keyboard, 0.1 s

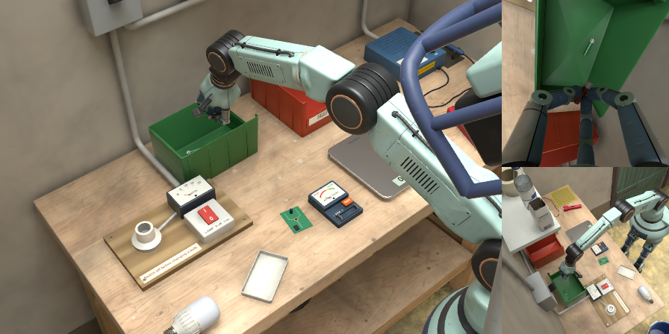R -124 1001 1195, -20 93 32, -40 -38 84, 7, tips 0 -15 145, 8 6 144, -7 6 144. Camera 2022, -3 71 71, 100 4 0

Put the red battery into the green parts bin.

> a4 f18 w10 i1 q1 x7
